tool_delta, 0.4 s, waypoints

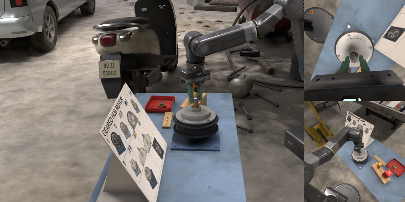R 142 625 1530, 0 100 0, -88 0 -47, 30. Base. Camera 806, -2 38 92, 100 4 0

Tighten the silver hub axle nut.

R500500500500500406500 B500500500
